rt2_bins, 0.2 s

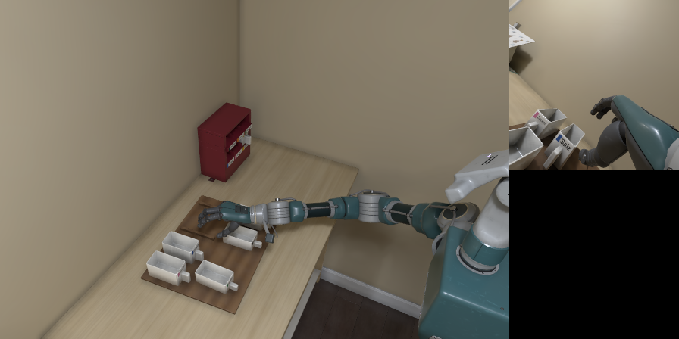R 728 -32 138, 65 34 -68, 60 32 73, 66, tips 15 6 124, 24 87 126, 6 87 125, -10 40 66, -22 39 59. Base. Camera 256 646 1050, 33 -70 -63, -89 -45 2

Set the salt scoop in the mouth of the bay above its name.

0 129 136 122 125 135 105 80 128 128 128 128 128 128 128 128 128 128 128 128 128 128 128 128 128 128
